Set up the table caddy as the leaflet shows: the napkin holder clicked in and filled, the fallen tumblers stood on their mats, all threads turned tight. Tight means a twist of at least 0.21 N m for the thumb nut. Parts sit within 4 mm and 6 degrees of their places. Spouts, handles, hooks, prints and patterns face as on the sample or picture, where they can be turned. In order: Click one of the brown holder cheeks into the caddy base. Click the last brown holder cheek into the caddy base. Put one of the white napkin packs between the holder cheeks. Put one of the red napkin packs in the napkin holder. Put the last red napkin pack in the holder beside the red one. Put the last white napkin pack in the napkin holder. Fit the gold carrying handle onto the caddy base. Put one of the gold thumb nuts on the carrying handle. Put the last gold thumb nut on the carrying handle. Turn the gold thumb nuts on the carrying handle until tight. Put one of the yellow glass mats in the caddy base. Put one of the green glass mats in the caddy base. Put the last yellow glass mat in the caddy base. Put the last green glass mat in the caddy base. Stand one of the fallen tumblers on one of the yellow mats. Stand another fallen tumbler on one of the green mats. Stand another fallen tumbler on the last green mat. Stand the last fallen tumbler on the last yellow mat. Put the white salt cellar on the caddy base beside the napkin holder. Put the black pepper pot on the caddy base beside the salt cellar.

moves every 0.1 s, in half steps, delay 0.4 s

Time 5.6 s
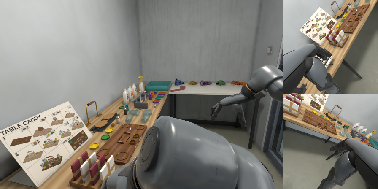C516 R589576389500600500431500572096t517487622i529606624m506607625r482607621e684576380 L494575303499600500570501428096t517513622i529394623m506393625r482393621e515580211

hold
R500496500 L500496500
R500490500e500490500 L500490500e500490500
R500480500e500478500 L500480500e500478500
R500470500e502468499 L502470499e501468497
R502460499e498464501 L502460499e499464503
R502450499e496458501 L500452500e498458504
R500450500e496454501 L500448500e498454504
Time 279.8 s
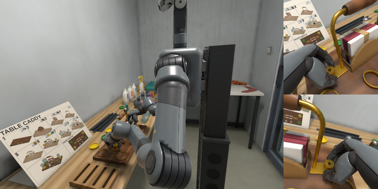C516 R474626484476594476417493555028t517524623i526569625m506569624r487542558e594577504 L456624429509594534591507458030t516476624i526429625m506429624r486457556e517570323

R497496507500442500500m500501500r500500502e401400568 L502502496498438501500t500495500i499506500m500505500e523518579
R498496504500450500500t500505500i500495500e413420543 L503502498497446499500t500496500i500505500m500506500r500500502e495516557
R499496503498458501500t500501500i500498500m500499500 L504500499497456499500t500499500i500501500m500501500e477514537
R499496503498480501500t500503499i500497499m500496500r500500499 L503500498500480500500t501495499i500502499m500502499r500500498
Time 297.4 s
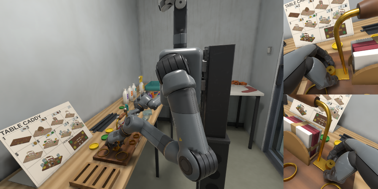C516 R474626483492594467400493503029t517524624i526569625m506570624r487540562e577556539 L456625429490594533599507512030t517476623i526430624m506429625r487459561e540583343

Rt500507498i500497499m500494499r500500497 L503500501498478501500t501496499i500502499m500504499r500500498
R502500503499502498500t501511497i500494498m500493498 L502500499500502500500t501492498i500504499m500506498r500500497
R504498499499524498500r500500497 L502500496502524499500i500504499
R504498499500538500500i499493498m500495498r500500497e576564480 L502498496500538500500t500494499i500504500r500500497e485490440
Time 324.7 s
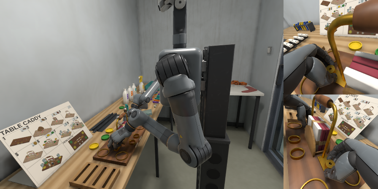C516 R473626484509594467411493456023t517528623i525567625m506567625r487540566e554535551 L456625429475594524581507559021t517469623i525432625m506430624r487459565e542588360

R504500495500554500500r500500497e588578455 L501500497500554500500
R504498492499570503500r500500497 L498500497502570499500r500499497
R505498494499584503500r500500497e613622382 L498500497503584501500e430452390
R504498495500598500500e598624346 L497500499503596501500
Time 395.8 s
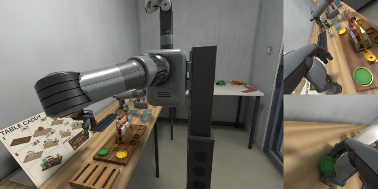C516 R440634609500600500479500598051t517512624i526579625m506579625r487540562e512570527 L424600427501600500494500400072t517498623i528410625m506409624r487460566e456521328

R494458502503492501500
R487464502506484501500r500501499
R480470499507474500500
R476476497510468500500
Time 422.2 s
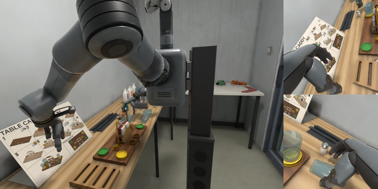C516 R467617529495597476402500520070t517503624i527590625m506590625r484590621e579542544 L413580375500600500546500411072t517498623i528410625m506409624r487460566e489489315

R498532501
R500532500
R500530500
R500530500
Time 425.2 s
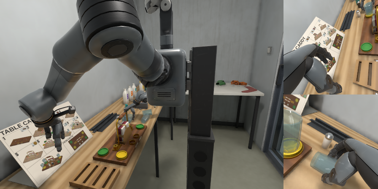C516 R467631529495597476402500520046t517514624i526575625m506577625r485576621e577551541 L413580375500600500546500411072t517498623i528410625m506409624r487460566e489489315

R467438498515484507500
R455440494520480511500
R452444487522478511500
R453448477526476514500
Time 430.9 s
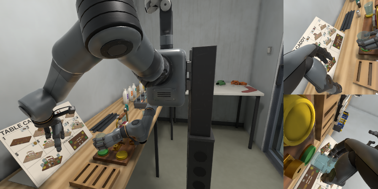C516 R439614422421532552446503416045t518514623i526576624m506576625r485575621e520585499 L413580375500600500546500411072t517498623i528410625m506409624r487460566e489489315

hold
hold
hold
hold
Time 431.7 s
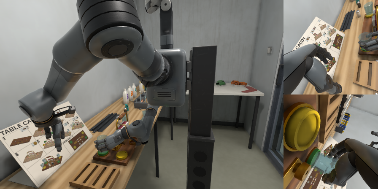C516 R440617422422535552446504416045t515514623i526576624m506577625r485576621e521586499 L413580375500600500546500411072t517498623i528410625m506409624r487460566e489489315

hold
R500496500
R500498500
hold
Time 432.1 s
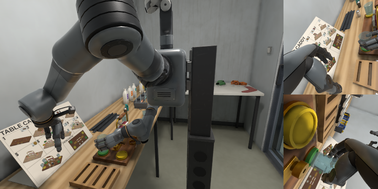C516 R440615422422535552446504416045t518515623i526576624m506576625r485575621e521586500 L413580375500600500546500411072t517498623i528410625m506409624r487460566e489490315

R500498500502500499500
R489498498502500492500
R478498496501500487500
R481506496502500489500t501520497r499498500
R489516498502500492500e488498496
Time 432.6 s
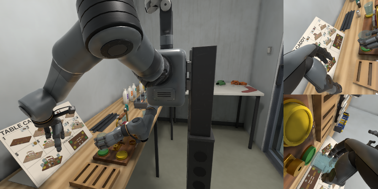C516 R440613422422535552446504416045t518515623i526576624m506576625r485575621e521586500 L413580375500600500546500411072t517498623i528410625m506409624r487460566e489489315

R496518501
R500516500
R501516502
R500514500
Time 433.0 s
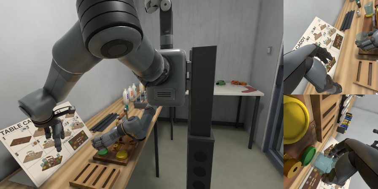C516 R437615421425540553446510416045t518514623i526576624m506576625r485575621e520586498 L413580375500600500546500411072t517498623i528410625m506409624r487460566e489489315

R501514502
hold
hold
hold
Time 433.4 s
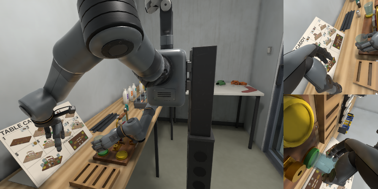C516 R437617421425541552446509416045t516514623i526576624m506576625r485575621e519586497 L413580375499600500546500411072t517498623i528410625m506409624r487460566e489490315

R498502501t505521497r499498500
R498492501
R498484501
R500478500
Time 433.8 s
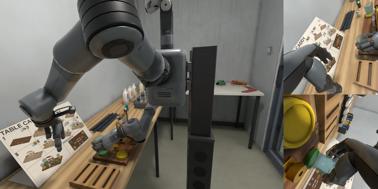C516 R437617421425541552446509416045t515514623i526576624m506576625r485574621e519586497 L413580375500600500546500411072t517498623i528410625m506409624r487460566e489490315

R503484501
hold
hold
hold
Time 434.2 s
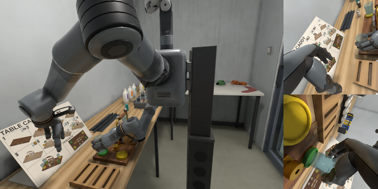C516 R436615421425541552447510416045t518514624i526576624m506576625r485574621e519586498 L413580375500600500546500411072t517498623i528410625m506409624r487460566e489490315

R504506502t501521496i500488498r499498500
R508510502
R508512502499500498500
R506514501
R504514502
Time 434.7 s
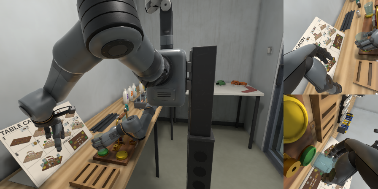C516 R437614422426541552446510416045t518514624i526576624m506576625r485574621e519586498 L413580375500600500546500411072t517498623i528410625m506409624r487460566e489490315

R501514502
hold
hold
hold
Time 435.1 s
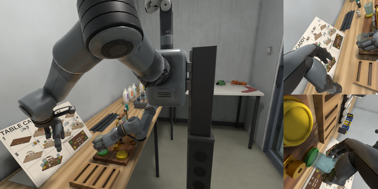C516 R438617422426542552447510416045t517515623i526576624m506576625r485574621e520586498 L413580375500600500546500411072t517498623i528410625m506409624r487460566e489490315

hold
R500502500
hold
Rt501510499i500494499m500497499r500499500
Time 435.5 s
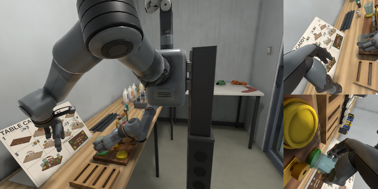C516 R438618422426542552446510416045t517515623i526576624m506576625r485574621e520586498 L413580375500600500546500411072t517498623i528410625m506409624r487460566e489490315

Rt501500500i500500501m500499500r500499500
Rt500499500i500501500m500501500r500501500
Rt500499500i500502500m500502500r500502500
Rt500499500i500502500m500503500r500503500
Rt500498500i500503500m500503500r500504500
Rt500493500i501508500m500509500r499512500
Rt500491500i501510500m500511500r499514500
Rt500494500
hold
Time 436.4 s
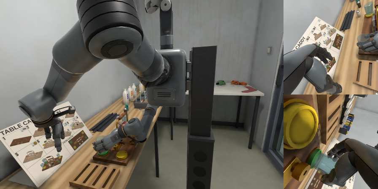C516 R438619422426542552446510416050t517512624i526579625m506578625r485575621e520586498 L413580375500600500546500411072t517498623i528410625m506409624r487460566e489490315

hold
hold
R507492495
R518480488
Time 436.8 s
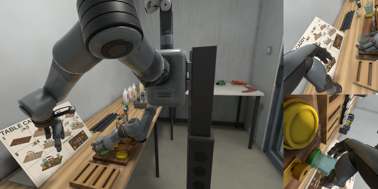C516 R438619422426542552446510416068t517504624i527588625m506589625r484589622e520586498 L413580375500600500546500411072t517498623i528410625m506409624r487460566e489490315

R528470481
R531466479
R522458480503496498500
R504450485507490495500
R479446497510484490500e470488509
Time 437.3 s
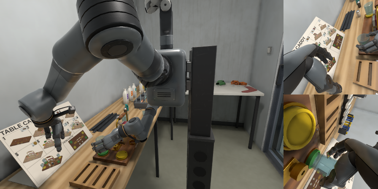C516 R440617421426542552447510416070t517503624i527589625m506590625r484590621e521586497 L413580375500600500546500411072t517498623i528410625m506409624r487460566e489490315

R456448511514476485500
R444452521516472481500
R446456527516472481500
R455458533515472480500
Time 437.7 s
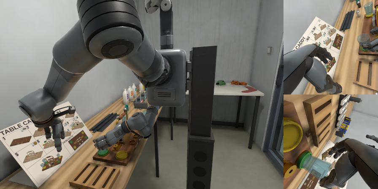C516 R444608416425542551450513414070t517503624i527589625m506590625r484590621e521587496 L413580375500600500546500411072t517498623i528410625m506409624r487460566e489490315

R466462538515472480500
R474466544514472478500
R481470550513474477500
R490472556512474475500
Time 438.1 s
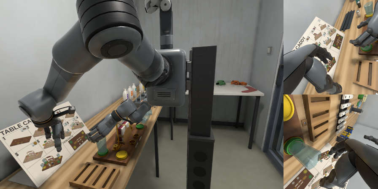C516 R434598420422547541469528409070t517503624i527589625m506590625r484590621e511582501 L413580375500600500546500411072t517498623i528410625m506409624r487460566e489490315

R499476562512474475500
R509480569509474474500
R516484576508476473500
R526486584507476471500
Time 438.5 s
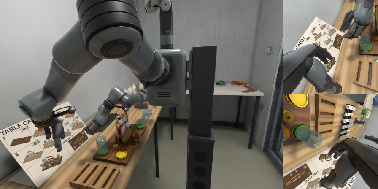C516 R428590429422555530494541409070t517503624i527589625m506590625r484590621e503574511 L413580375500600500546500411072t517498623i528410625m506409624r487460566e489490315

R535490590507476471500
R542492593504478471500
R545496598501480470500e548470559
R550498601500480471500e556472554
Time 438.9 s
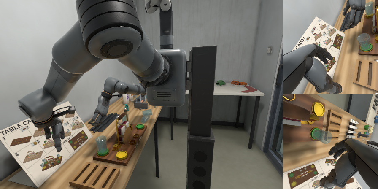C516 R429586443429567520520546413070t517503624i527589625m506590625r484590621e502565524 L413580375500600500546500411072t517498623i528410625m506409624r487460566e489490315

R553500602498482472500
R552502600496484473500
R552504600496484473500
R552506600495484475500
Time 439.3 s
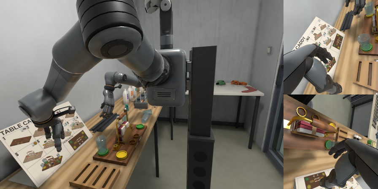C516 R438584462441580510543542420070t517503624i527589625m506590625r484590621e510557538 L413580375500600500546500411072t517498623i528410625m506409624r487460566e489490315

R553508599491484477500
R553514599491484480500
R557518597491484480500
R560526595490484482500
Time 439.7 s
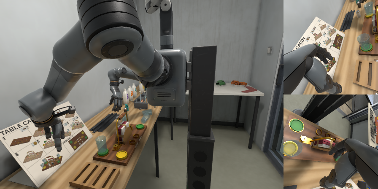C516 R450584483456590500561530427070t517503624i527589625m506590625r484590621e524550548 L413580375500600500546500411072t517498623i528410625m506409624r487460566e489490315

R564534590490484485500
R568544582491482487500
R572554570492482488500
R576562555493482493500
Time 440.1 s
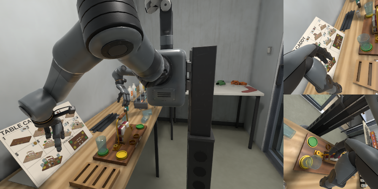C516 R462586503470595489574515434070t517503624i527589625m506590625r484590621e537543553 L413580375500600500546500411072t517498623i528410625m506409624r487460566e489490315

R579566541494482495500
R580570528498484497500
R581572515499484498500
R571564505500486500500
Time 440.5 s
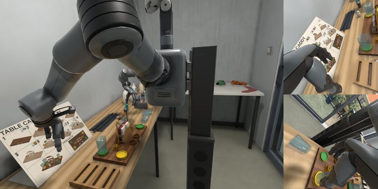C516 R477595519481596478583504444070t517503624i527589625m506590625r484590621e549538555 L413580375500600500546500411072t517498623i528410625m506409624r487460566e489490315

R554550502500490500500
R533532499500494500500
R514514500
hold
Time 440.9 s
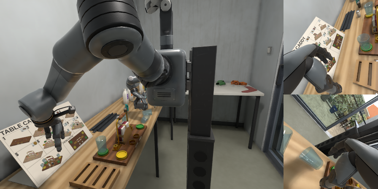C516 R494609526486595472589500455070t517503624i527589625m506590625r484590621e560536553 L413580375500600500546500411072t517498623i528410625m506409624r487460566e489490315

hold
hold
R492508503
R485520506502502499500
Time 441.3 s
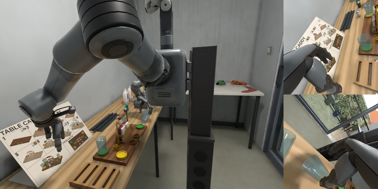C516 R502617526487595471591500460070t517503624i527589625m506590625r484590621e564535553 L413580375500600500546500411072t517498623i528410625m506409624r487460566e489490315

R486528505
R494532502
R502534499
R502534499
R500532500
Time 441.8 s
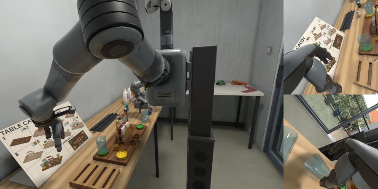C516 R501619526487595472591500459070t517503624i527589625m506590625r484590621e562537552 L413580375500600500546500411072t517498623i528410625m506409624r487460566e490490315

R500530500
R500518500
hold
hold
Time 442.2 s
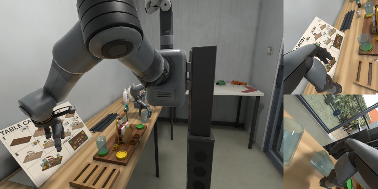C516 R500626526488595472591500459070t517503624i527589625m506590625r484590621e561543551 L413580375500600500546500411072t517498623i528410625m506409624r487460566e490490315

Rt500503500i500498500m500497500r500498500
Rt500506500i500496500m500495500r500496500
Ri500496500
Rt500505500i500496500m500495500r500496500
